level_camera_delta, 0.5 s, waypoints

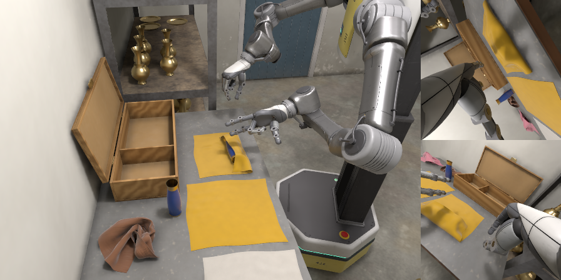R 89 609 1073, -2 98 -19, -94 -9 -33, 7, tips 16 34 134, 16 68 135, 7 47 80, -11 44 71. L 143 606 775, -47 26 -84, 82 -21 -53, 104, tips 6 30 124, 28 -155 105, 6 -38 78, -20 -157 105. Base. Camera 742, 0 61 79, 100 0 0

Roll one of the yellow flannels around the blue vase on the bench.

R500500500500500500499t499500500i500500500m500500500r500500500 L489470512436519504500t500501499i500500500m500500500r500500500
